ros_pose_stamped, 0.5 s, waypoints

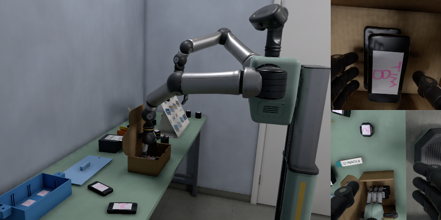R 529 -236 317, 6 1 -100, -100 2 -6, 76, tips 0 -48 145, 23 46 147, 0 46 147, -23 46 147. L 611 8 45, 0 0 -100, 2 100 0, 77, tips 0 48 145, 23 -46 147, 0 -46 147, -23 -46 147. Base. Camera 177 1245 616, 26 -94 -23, -96 -28 3
right_pose: {position: {x: 0.5289, y: -0.2359, z: 0.3168}, orientation: {x: -0.699, y: 0.714, z: -0.018, w: 0.023}}
right_gripper: {position: 0.0763}
right_thumb: {thumb_x: 0.0000, thumb_y: -0.0479, thumb_z: 0.1452}
right_index: {index_x: 0.0230, index_y: 0.0460, index_z: 0.1466}
right_middle: {middle_x: 0.0000, middle_y: 0.0461, middle_z: 0.1466}
right_ring: {ring_x: -0.0230, ring_y: 0.0461, ring_z: 0.1466}
left_pose: {position: {x: 0.6106, y: 0.0079, z: 0.0446}, orientation: {x: -0.009, y: -1.000, z: 0.001, w: 0.000}}
left_gripper: {position: 0.0765}
left_thumb: {thumb_x: 0.0000, thumb_y: 0.0479, thumb_z: 0.1451}
left_index: {index_x: 0.0230, index_y: -0.0463, index_z: 0.1469}
left_middle: {middle_x: 0.0000, middle_y: -0.0463, middle_z: 0.1469}
left_ring: {ring_x: -0.0230, ring_y: -0.0463, ring_z: 0.1469}
base: {forward: 0.0000, left: 0.0000, turn_left: 0.000}

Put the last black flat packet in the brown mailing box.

right_pose: {position: {x: 0.5287, y: -0.2358, z: 0.3171}, orientation: {x: -0.699, y: 0.714, z: -0.018, w: 0.023}}
right_gripper: {position: 0.0770}
right_thumb: {thumb_x: 0.0000, thumb_y: -0.0488, thumb_z: 0.1451}
right_index: {index_x: 0.0230, index_y: 0.0459, index_z: 0.1465}
right_middle: {middle_x: 0.0000, middle_y: 0.0469, middle_z: 0.1465}
right_ring: {ring_x: -0.0230, ring_y: 0.0469, ring_z: 0.1465}
left_pose: {position: {x: 0.6002, y: 0.0256, z: 0.1599}, orientation: {x: -0.009, y: -1.000, z: 0.001, w: 0.000}}
left_gripper: {position: 0.0775}
left_thumb: {thumb_x: 0.0000, thumb_y: 0.0484, thumb_z: 0.1450}
left_index: {index_x: 0.0230, index_y: -0.0468, index_z: 0.1469}
left_middle: {middle_x: 0.0000, middle_y: -0.0468, middle_z: 0.1469}
left_ring: {ring_x: -0.0230, ring_y: -0.0468, ring_z: 0.1469}
base: {forward: 0.0001, left: -0.0002, turn_left: 0.000}
